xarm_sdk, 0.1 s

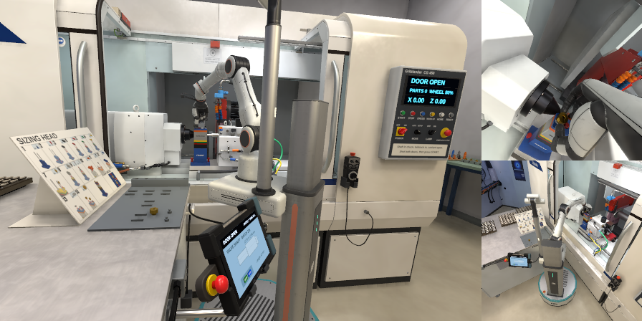R 698 -338 1161, 6 1 -100, 65 -76 3, 15, tips 23 40 154, 26 89 156, 9 63 99, -14 59 88, -30 58 79. Base. Camera -393 911 1273, 49 -85 -20, -86 -51 4
arm.set_servo_cartesian([697.7, -337.9, 1160.9, 178.2, -2.7, 40.5])
arm.set_gripper_position(96)
arm.move_thumb(23.1, 39.6, 154.4)
arm.move_index(25.8, 89.4, 156.4)
arm.move_middle(8.8, 63.1, 99.1)
arm.move_ring(-14.1, 59.0, 88.0)
arm.move_little(-30.5, 57.7, 79.3)
base.move(0.0, 0.0, 0.0)

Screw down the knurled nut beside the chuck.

arm.set_servo_cartesian([697.7, -338.0, 1160.9, 178.2, -2.7, 40.5])
arm.set_gripper_position(86)
arm.move_thumb(12.1, 41.6, 154.4)
arm.move_index(36.8, 87.4, 156.4)
arm.move_middle(8.7, 63.1, 98.8)
arm.move_ring(-14.3, 58.9, 87.6)
arm.move_little(-30.2, 57.8, 79.0)
